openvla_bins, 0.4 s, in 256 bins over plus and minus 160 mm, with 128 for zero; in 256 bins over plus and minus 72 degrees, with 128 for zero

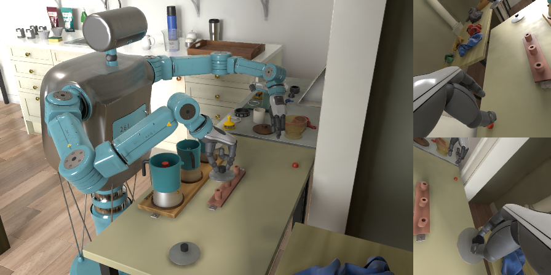R 42 82 1038, 2 90 43, 95 -15 27, 7, tips 15 32 124, 15 63 125, 7 45 62. L 259 -20 1395, 1 90 43, -15 -42 89, 22, tips 15 -21 124, 15 -73 126, 6 -43 74. Base. Camera 740, -2 -90 -44

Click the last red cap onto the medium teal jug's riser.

120 96 194 128 122 125 0 128 128 128 128 128 128 128 128 128 180 166 138 129 117 123 60 128 128 128 128 128 128 128 128 128 128 128 128
